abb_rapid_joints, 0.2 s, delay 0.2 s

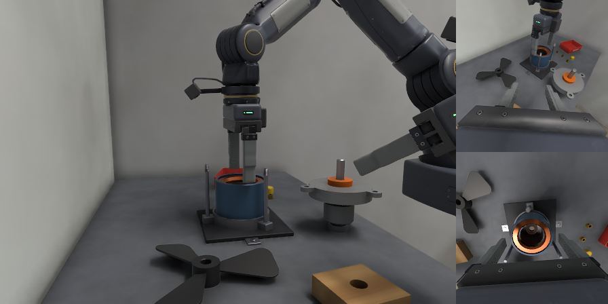R joints 10 36 5 90 -28 55 24, 510 -281 108, 0 0 -100, -24 -97 0, 110. L joints 21 43 41 123 -42 -7 -23, 443 -35 157, 35 -77 -53, -91 -41 0, 56. Torso joints 487. Base. Camera 790 266 235, -42 -90 -15, -91 42 -1
T_ROB_R: MoveAbsJ [10.3,36.4,5.1,90.1,-28.3,54.7,24.5], vmax, fine, tool0;
T_ROB_R: g_MoveTo 109.8;
T_ROB_L: MoveAbsJ [21.4,43.3,40.5,123.2,-42.0,-7.1,-23.1], vmax, fine, tool0;
T_ROB_L: g_MoveTo 55.8;
Set_torso [487.5];
Set_base [0.0,0.0,0.0];

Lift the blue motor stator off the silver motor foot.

T_ROB_R: MoveAbsJ [10.4,38.6,4.3,90.5,-29.1,52.3,25.2], vmax, fine, tool0;
Set_base [-0.2,0.0,0.0];
